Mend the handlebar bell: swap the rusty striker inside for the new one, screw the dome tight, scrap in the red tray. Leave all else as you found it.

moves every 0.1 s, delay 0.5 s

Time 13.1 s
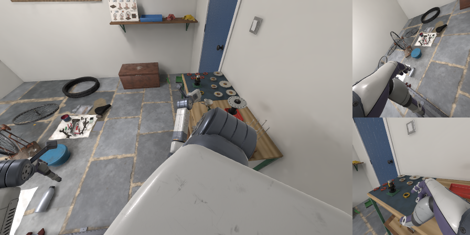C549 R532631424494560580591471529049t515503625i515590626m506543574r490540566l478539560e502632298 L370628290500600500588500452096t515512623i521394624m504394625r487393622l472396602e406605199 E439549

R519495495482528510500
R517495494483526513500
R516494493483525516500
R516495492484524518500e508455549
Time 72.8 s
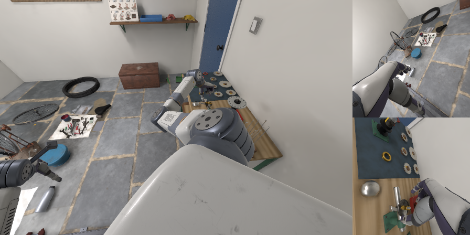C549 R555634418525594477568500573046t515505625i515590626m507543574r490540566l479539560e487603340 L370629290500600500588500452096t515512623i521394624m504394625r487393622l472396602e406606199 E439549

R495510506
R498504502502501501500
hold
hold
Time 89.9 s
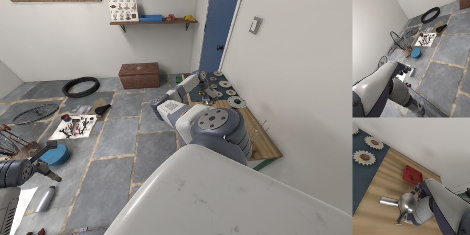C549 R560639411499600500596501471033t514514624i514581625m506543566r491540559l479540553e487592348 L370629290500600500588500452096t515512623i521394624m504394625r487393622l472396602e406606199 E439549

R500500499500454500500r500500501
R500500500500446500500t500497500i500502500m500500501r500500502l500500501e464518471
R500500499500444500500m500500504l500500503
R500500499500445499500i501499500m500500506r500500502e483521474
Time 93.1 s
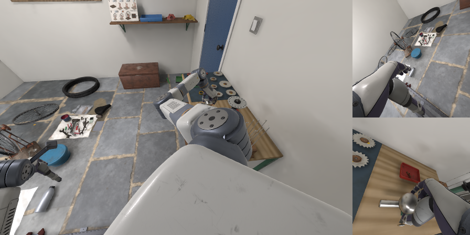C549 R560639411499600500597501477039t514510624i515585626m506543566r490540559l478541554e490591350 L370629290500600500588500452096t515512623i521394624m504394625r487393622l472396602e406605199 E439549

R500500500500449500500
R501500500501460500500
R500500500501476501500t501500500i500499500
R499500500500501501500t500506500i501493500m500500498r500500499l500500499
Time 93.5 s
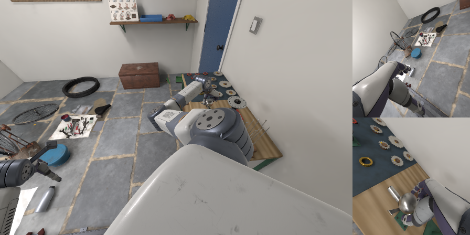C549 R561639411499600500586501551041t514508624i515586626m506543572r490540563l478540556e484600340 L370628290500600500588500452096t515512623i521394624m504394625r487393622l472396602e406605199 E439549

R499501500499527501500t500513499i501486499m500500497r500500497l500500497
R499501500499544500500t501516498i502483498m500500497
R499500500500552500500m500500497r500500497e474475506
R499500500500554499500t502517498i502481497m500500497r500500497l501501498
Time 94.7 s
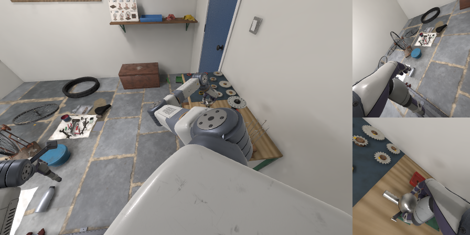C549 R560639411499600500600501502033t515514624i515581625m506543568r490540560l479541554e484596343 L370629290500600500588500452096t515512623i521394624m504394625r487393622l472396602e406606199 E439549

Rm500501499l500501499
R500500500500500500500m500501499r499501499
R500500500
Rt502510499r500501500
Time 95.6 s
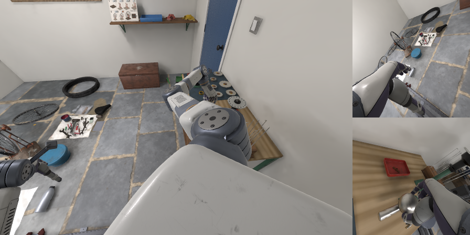C549 R561639411500600500573500432034t515513624i515580625m506545563r490542556l478542551e499586357 L370629290500600500588500452096t515512623i521394624m504394625r487393622l472396602e406606199 E439549

R499500499500446500500t500497500m500499501r500500501l500500501
R499500499501444500500m500499505r500499504l501498503
R501500499501443499500m500499506r500499503l501498506e483524472
R501500500500444499500m500500506r500499506l500499503e497527476
R501500500500444499500m500500506l501498503
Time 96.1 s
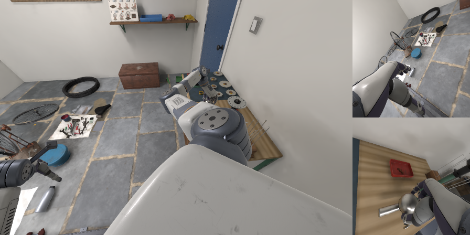C549 R560639411499600500586501448038t515511624i515583625m506545563r490541556l478542551e494589353 L370628290500600500588500452096t515512623i521394624m504394625r487393622l472396602e406606199 E439549

R500500500500446500500t500505500i501495500m500500506r500500506l500499504e518525488
R500500500501448500500
R500500500501457500500i500495500
R500500500500474501500t499501500i500498500
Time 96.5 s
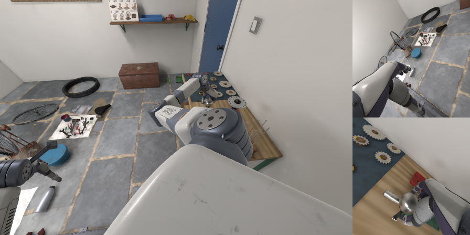C549 R560639411499600500598501521041t516508624i514585625m506544567r490540559l479540554e484598342 L370629290500600500588500452096t515512623i521394624m504394625r487393622l472396602e406606199 E439549

R499501500500499501500t500507500i501492500m500500499r500500499l501500499
R499501500500525501500t500514499i502486499m500500497r500500497l501500497
R498501500499543500500t501517498i502483498
R498501500499552500500t502516498m500500497r500500497
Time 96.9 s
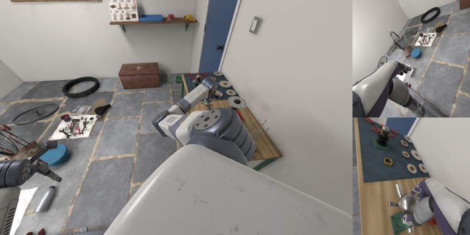C549 R561639411500600500557500582037t516511624i515582625m506544574r490540565l479539559e490608336 L370629290500600500588500452096t515512623i521394624m504394625r487393622l472396602e406606199 E439549

R499501500499554500500t503517498i501481497m500500497r500500497l501500498
R499500501500554500500i501482497m500500497l501500498e493478515
R499500501499556499500t503515498i501483497m500500497r500500497l500500498
R499501501499558499500t503514498i501485498m500500497r500500497l500500498
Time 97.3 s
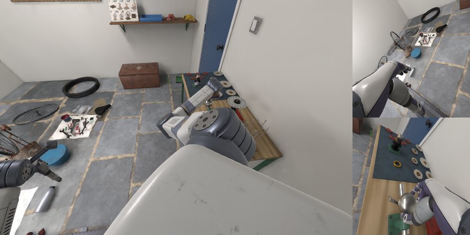C549 R561639411500600500550500586034t514512624i515581626m506544573r490540565l479539558e492609336 L370628290500600500588500452096t515512623i521394624m504394625r487393622l472396602e406606199 E439549

R500500501499559500500t503512499i501487499m500500497l500500498
R500500501499557500500t503510499i501488499m500500497r500501497l500501498
R500500501499551499500t502507500i501491500r500501499
R501500500499531499500t500503500i500497500m500500501r500500501l500500501
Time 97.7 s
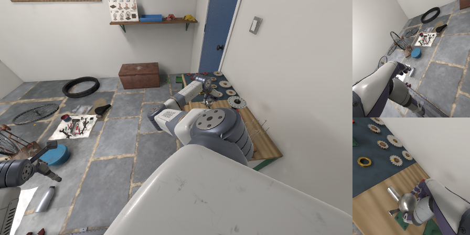C549 R561639411499600500595501532033t514513624i515580625m506544569r490540561l479539555e484599341 L370629290500600500588500452096t515512623i521394624m504394625r487393622l472396602e406606199 E439549

R501500500500508500500t500499500i500501500
R500500500500483500500t500497500i500503500
R500500500500463500500t501496500i500504500
R500500500500449500500t500497500i500503500e464521471
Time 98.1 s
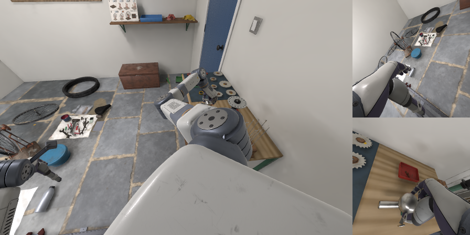C549 R560639411499600500589501455034t515513624i515581625m506544566r490540558l479540553e493591352 L370628290500600500588500452096t515512623i521394624m504394625r487393622l472396602e406606199 E439549

R500499500500444500500m500500503r500500502l500500502
R499500499500444500500m500500505l500500503
R500500499500446499500m500500506l500500503
R501500499501447499500i501500500r500500502l500500503
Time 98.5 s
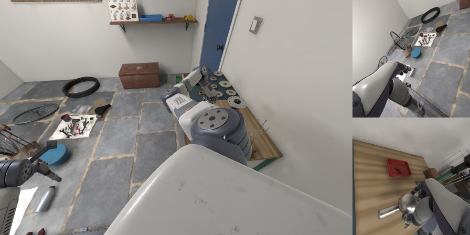C549 R560639411500600500580500440037t514511624i514583625m506544566r491540559l479540554e497588355 L370628290500600500588500452096t515512623i521394624m504394625r487393622l472396602e406606199 E439549

R501500500501447499500t501501500i501499500m500500503r499500505l501499503e507520487
R501500500500448500500t500505500i500495500
R500500500500448500500i500495500
R500500500500461500500t500504500i500495500l500500501
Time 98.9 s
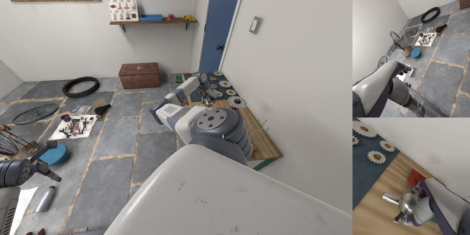C549 R560639412499600500600501510041t515508624i514586625m506544569r491540561l478540555e485596344 L370628290500600500588500452096t515512623i521394624m504394625r487393622l472396602e406605199 E439549

R499501500500478500500t501500500i500498500
R499501500500504501500t501507500i501492500m500500499r500501498l500501499
R499501500500529501500t500514499i501486499m500500497r500500497l501500497
R498500500500546501500t500517498i502483498
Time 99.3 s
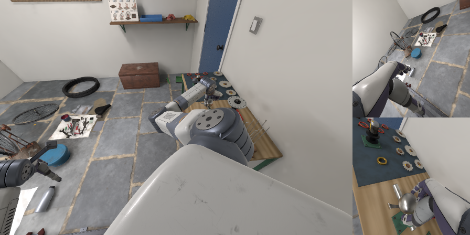C549 R561639411500600500568500574039t515509624i515584625m506544574r490540565l479539559e486604338 L370629290500600500588500452096t515512623i521394624m504394625r487393622l472396602e406606199 E439549

R498500500500551500500t501518497i502481497m500500497r500500497l501500497
R499500501499552500500m500500497r500500497e485476510
R499500501499552499500t503514498i501483498m500500497l501500497
R500500501499553499500t503512499i501485498m500500497r500500497l500500498
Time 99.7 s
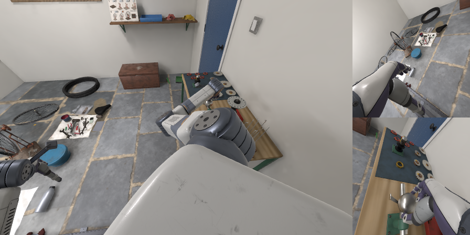C549 R561639411500600500541500591035t515512624i515581625m506544574r490540566l479539560e491608338 L370628290500600500588500452096t515512623i521394624m504394625r487393622l472396602e406606199 E439549

R499500501499556499500t503511499i500487499m500500497l500500498
R500500501499558500500t503510499i501488499m500500497r500501497l500501498
R500500501500556500500t502509499i500490499m500500497l500501498
R501500500500551500500t502506499i501492499
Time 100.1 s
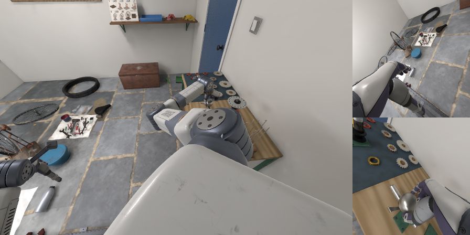C549 R561639411499600500588501547032t513515624i516581626m506544570r490540562l479539556e482598340 L370629290500600500588500452096t515512623i521394624m504394625r487393622l472396602e406606199 E439549

R500499500499531500500t500502500i500497500m500500501r500500501l500500501
R500499500499509500500t500499500i500501500
R500500500500483500500t500498500i500504500
R500500500500463500500t500496500i500505500l500499501
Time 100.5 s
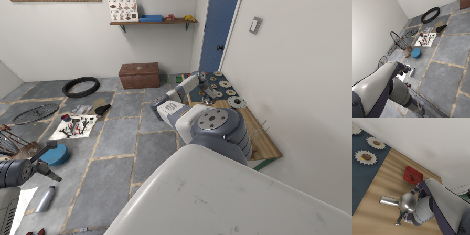C549 R560639411499600500596501474033t514514624i515581626m506544566r490540559l479539553e488591349 L370629290500600500588500452096t515512623i521394624m504394625r487393622l472396602e406606199 E439549

R499500500500450500500t500497500e463519472
R500499499500444500500t500497500i500501500m500500502r500499501
R500500499500444499500m500500505r500500502l501500502e475520472
R501500499500445499500m500500506r500500502l501500504e490526474
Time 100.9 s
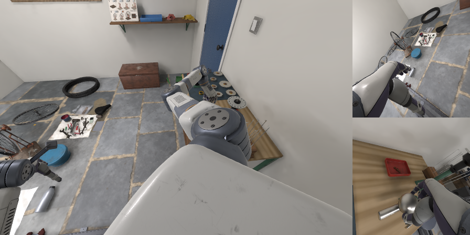C549 R560639411500600500575500434035t514512624i515581625m506544566r490540559l478540553e498586356 L370628290500600500588500452096t515512623i521394624m504394625r487393622l472396602e406606199 E439549

R501500500500446500500m500500505r500500502
R501500500501446500500t500501500i500499500m500500504r500500505l500500504e509524485
R500500500501448500500t501505500i500495500
R500500500501449500500
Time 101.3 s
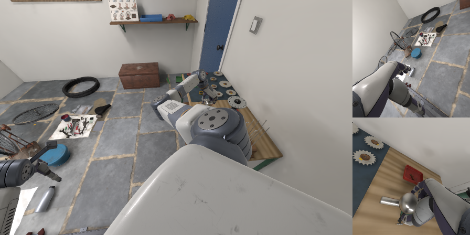C549 R560639412498600500599502490041t514509624i515586625m506544566r490540559l478539554e486592347 L370628290500600500588500452096t515512623i521394624m504394625r487393622l472396602e406605199 E439549

R500499500500461500500t500505500i500495500
R500500500500478500500t500501500i500498500
R499501500500505501500t500507500i501491500m500500498r500501499l501500498
R499501500500530501500t501514499i502485499m500500497r500500497
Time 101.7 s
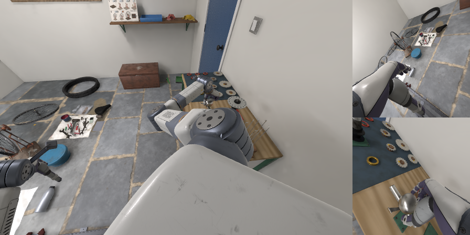C549 R560639411499600500580501560041t514508624i515585625m506544573r490540563l479539558e484602339 L370629290500600500588500452096t515512623i521394624m504394625r487393622l472396602e406606199 E439549

R498501500500546500500t501516498i502483498l501500497
R499501500499552500500t502518497i502481497m500500497r500500497
R499501500499554500500m500500497r500500497l501500497e484475511
R499501501499555500500t502515498i501482497m500500497r500500497
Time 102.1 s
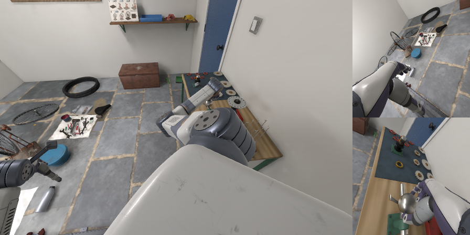C549 R560639411500600500538500593036t515512624i514582625m506544574r490540566l478539560e493609337 L370628290500600500588500452096t515512623i521394624m504394625r487393622l472396602e405606199 E439549

R499500501499555499500t502513499i500485498m500500497r500500497l500500498
R499500501499557499500t502511499i500487498m500500497r500500497l500500498
R500501501500558499500t502510499i501488499m500500497l500500498
R500500500500556500500t502509499i501490499m500500497r500501498l500501498
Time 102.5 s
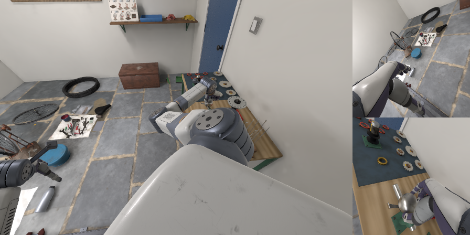C549 R561639411499600500579501561033t514514624i515581626m506544571r490540563l479539557e484601339 L370629290500600500588500452096t515512623i521394624m504394625r487393622l472396602e406606199 E439549

R500500500499548500500t502508499m500500497
R500500500499528500500m500501498l500501499
R500500500499511500500m500501498r499501499l500501499
Rt502510499i501489499
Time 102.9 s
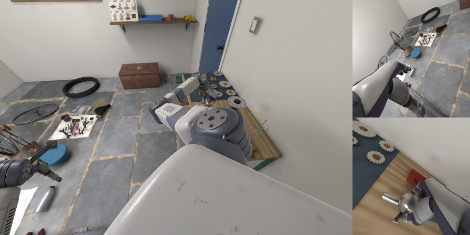C549 R560639411499600500599501490033t515514624i514581625m506544567r491540559l479539554e486593347 L370628290500600500588500452096t515512623i521394624m504394625r487393622l472396602e406606199 E439549

Rt502511499r499501499l500501499
Rt501510499
R501500500500499500500t500504500i500495500
R501500500500498500500t500499500i500501500l500499500
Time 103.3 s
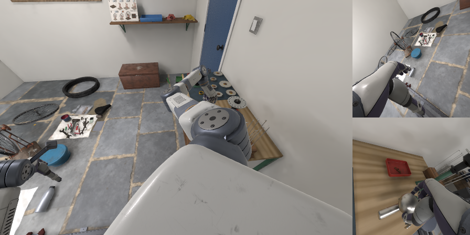C549 R560639411500600500575500433034t515513624i514581625m506544564r491541558l479540552e498586356 L370628290500600500588500452096t515512623i521394624m504394625r487393622l472396602e406606199 E439549

R500500500500485500500t500497500i500503500
R500500500500467500500t500496500i500505500
R499500500500452500500i500504500e463520473
R499500500501445500500m500499503r500500502l501500502
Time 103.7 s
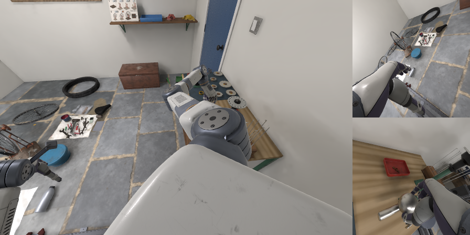C549 R560639411500600500573500432034t515513624i515580625m506545563r490542557l478541551e499586357 L370628290500600500588500452096t515512623i521394624m504394625r487393622l472396602e406606199 E439549

R499500499501444500500m500499507l501499503
R501500499500444499500i501500500m500499509r500499506e486525472
R501500500500445499500r500499504l501499505e499529476
R501500500500445499500m500500505
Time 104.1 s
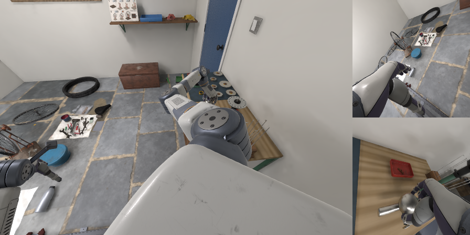C549 R560639411499600500586500449039t515510624i514583625m506545563r490542556l478541551e494589353 L370628290500600500588500452096t515512623i521394624m504394625r487393622l472396602e406606199 E439549

R500500500501447500500t500505500i500495500m500500503r500500505l500500505
R500500500501449500500l500500503e527524493
R501500500501458500500t500505500i500495500r500500503
R501500500500475501500t500501500i500498500
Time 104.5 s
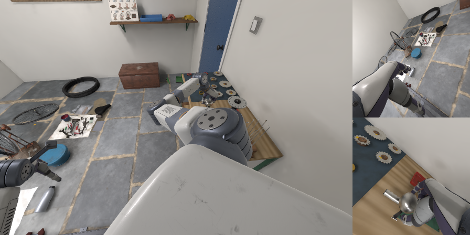C549 R560639411499600500597501523041t515508624i514586625m506543569r490541559l478540554e483597342 L370628290500600500588500452096t515512623i521394624m504394625r487393622l472396602e406605199 E439549

R499501500500498501500t500507500i501492500m500500499r500500499l501500499
R499501500500525501500t500514499i501486499m500500497r500500497l501500497
R498500500500543500500t501517498i502483498
R498500500499552500500t502518497i502482497m500500497r500500497
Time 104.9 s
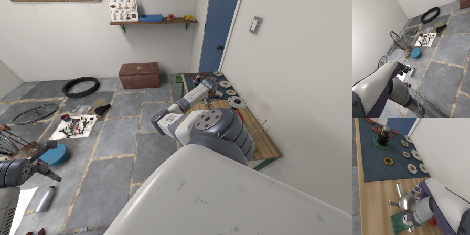C549 R561639411500600500557500582037t515511624i515583625m506543574r490540565l478539559e489607337 L370628290500600500588500452096t515512623i521394624m504394625r487393622l472396602e406605199 E439549

R499500501499554500500m500500497r500500497l501500497e481473512
R499500501500554500500t503515498i501482498m500500497
R499500501500555499500t503514498i501484498m500500497r500500497
R499500501499558499500t503513499i500486499m500500497r500501497l500500498
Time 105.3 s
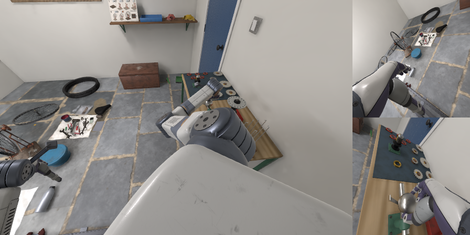C549 R561639411500600500550500586034t515513624i515581625m506543573r490540565l479539559e491608337 L370629290500600500588500452096t515512623i521394624m504394625r487393622l472396602e405606199 E439549

R500500501499559500500t503512499i501486499m500500497l500500498
R501500501499557500500t503511499i501487499m500500497r500501497l500501498
R501500501499551500500t502508499i501490499
R501500501499531500500t500503500i500497500m500500501r500500501l500500501
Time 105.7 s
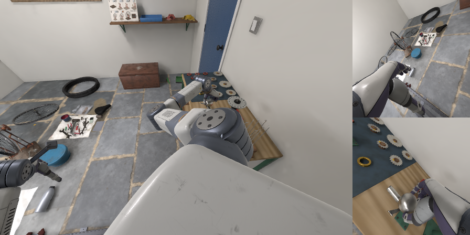C549 R561639411499600500595501532033t514514624i516581625m506544569r490540561l479539555e483598341 L370629290500600500588500452096t515512623i521394624m504394625r487393622l472396602e406606199 E439549

R501499500500509500500t500499500i500501500
R500500500500482500500t500498500i500504500
R500500500500463500500t501497500i500505500
R499500500500450500500
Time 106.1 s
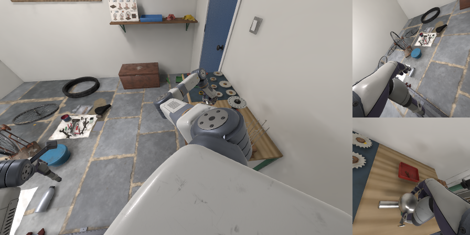C549 R560639411499600500589501455033t515514624i515581625m507544565r490541558l479539553e493590352 L370629290500600500588500452096t515512623i521394624m504394625r487393622l472396602e406606199 E439549

R500500499500444500500t500497500i500501500m500500503r500500502l500500502e466519470
R500499499500443499500m500500505l501499502
R501499499501444499500t500499500m500500506l501499503e490526473
R501500500501444500500m500500505r500500502e504532476
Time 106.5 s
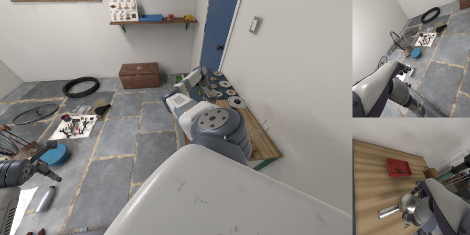C549 R560639411499600500581501441036t514511624i514583625m506544566r490541559l479539554e496588355 L370628290500600500588500452096t515512623i521394624m504394625r487393622l472396602e406606199 E439549

R501500500500444500500t501504500i501497500r500499505l500500504
R500500500500446500500t501505500i501495500m500500502
R500500500501449500500t500505500
R500500500501465500500t500501500i500498500
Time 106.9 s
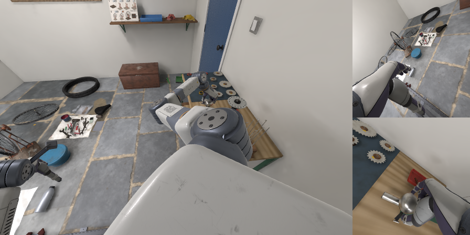C549 R560639411499600500600501510041t515509624i514586625m506543569r490541561l479539555e484595344 L370629290500600500588500452096t515512623i521394624m504394625r487393622l472396602e406605199 E439549

Rt500505500i500494500m500500499r500500499l500501499
R499501500500510501500t500512499i501487499m500500497r500500497l501500497
R499501500499533501500t501516498i502483498
R498501500499547501500m500500497r500500497l501500497
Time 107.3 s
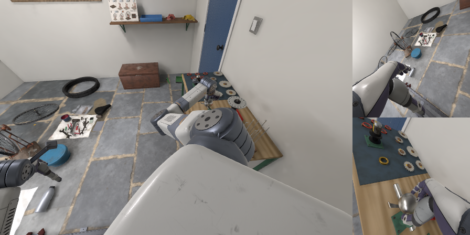C549 R560639411500600499565501576037t515511624i515583625m506543574r490540565l479538559e488606337 L370628290500600500588500452096t515512623i521394624m504394625r487393622l472396602e406606199 E439549

R499501500500553500500t501518498i501482498m500500497r500500497l501500497e476475509
R499501501500554499500t502516498m500500497
R499501501499555499500t502515498i501484498m500500497r500500497l500500498
R500501501499556500500t502513499i501486499m500500497r500500497l500500498
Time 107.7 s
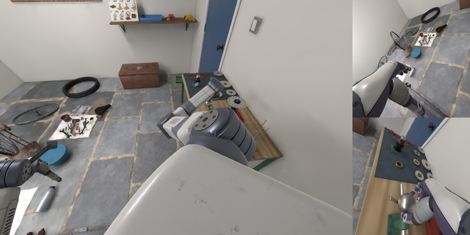C549 R561639411500600500544500590034t515513624i515581625m506543573r490540565l479539559e493610336 L370628290500600500588500452096t515512623i521394624m504394625r487393622l472396602e406606199 E439549

R500501501499558500500t502511499i501488499m500500497
R500501500499558500500t502510499i501489499m500500497r499501498l500501498
R500501500499555500500t502509499m500500497
R500500500499544500500t501505500i500494500m500500499r500500499
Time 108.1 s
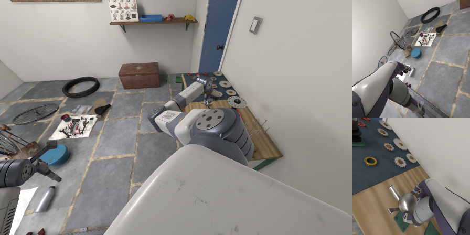C549 R561639411499600501591500542033t514514624i515581625m506543569r491540561l480539555e484600340 L370628290500600500588500452096t515512623i521394624m504394625r487393622l472396602e406605199 E439549

Rt500501500i500499500m500500501r501499501l500499501
R500500500500498500500t500498500i500502500m500500502
R500501500500474501500t500497500i500504500r500500501
R500501500500457501500t500497500i500504500
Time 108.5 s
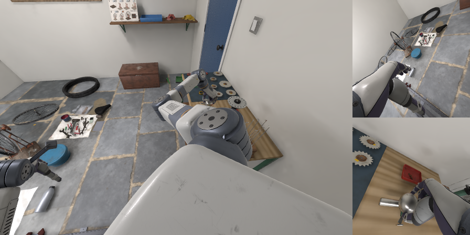C549 R560639412500600500594501466033t514514624i515581626m507544566r491540558l479539553e490592350 L370628290500600500588500452096t515512623i521394624m504394625r487393622l472396602e406605199 E439549

R500500499500446500500
R500499499500443499500t500498500i500501500m500500503r500500502l501500502
R500499499500443499500m500500506r500500503l500500503e481523471
R501500500501444499500t501499500m500500506r500499503e496527475
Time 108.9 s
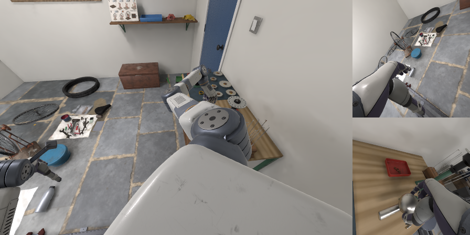C549 R560639411500600500577500436035t514512624i515582626m507543565r491539558l479539553e498587356 L370628290500600500588500452096t515512623i521394624m504394625r487393622l472396602e405605199 E439549

R501501500501444500500m500500505
R501500500500445500500t500505500i500496500m500500503r499501505l500500504e517526486
R500500500500447500500
R500500500501454500500t500504500i500496500
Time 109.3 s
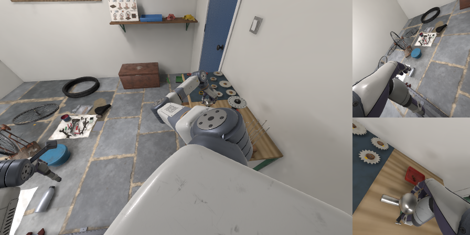C549 R560639411499600500600501498040t514509624i515585626m507543566r491540559l479539554e486596345 L370628290500600500588500452096t515512623i521394624m504394625r487393622l472396602e406605199 E439549

R500500500501471500500t501500500i500499500
R500500500500494501500t501506500i501493500m500500499r500500499l501500499
R499501500499520501500t500513499i501486499m500500497r500500497l501500497
R499501500499540501500t500517498i501483498
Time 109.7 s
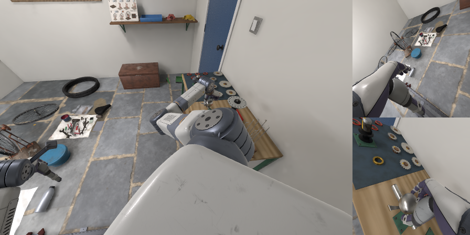C549 R561639411499600500573501568040t515509624i515585626m507543573r491539563l478539557e487606337 L370628290500600500588500452096t515512623i521394624m504394625r487393622l472396602e406605199 E439549

R498501500500551500500t501516498m500500497r500500497
R499501500500554500500t502518497i501482497m500500497r500500497l501501497
R499500500499554500500t502516498m500500497e490476515
R500500500499554500500t502513498i501485498m500500497r500500497
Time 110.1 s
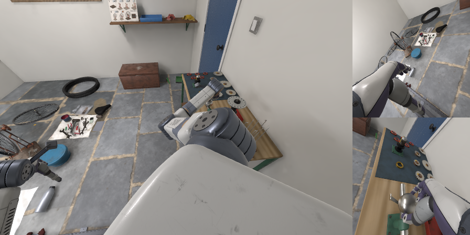C549 R561639411500600500539500592035t516512625i515582626m507543574r490540566l478539560e495612335 L370628290500600500588500452096t515512623i521394624m504394625r487393622l472396602e406606199 E439549

R500501500499556499500t502511499i502486499m500500497r500501497l500500498
R500500500499559499500t501510499i501489499m500500497l500500498
R500500500499558500500t501509499i501490499m500500497r500501497l500500498
R500500501499552500500t501508499m500500497l500501498
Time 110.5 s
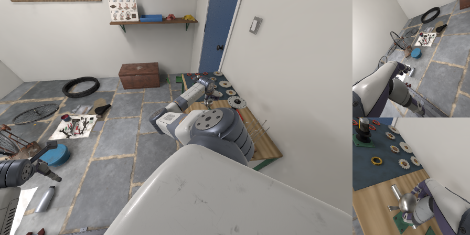C549 R561639411499600501586501551032t514514624i515581626m507543570r490540562l479539556e485602338 L370629290500600500588500452096t515512623i521394624m504394625r487393622l472396602e406606199 E439549

R501500500499535500500t501509499m500501498r500501498
R500500500500516500500
hold
R500500500t502511499m500501499r499501499l500501499
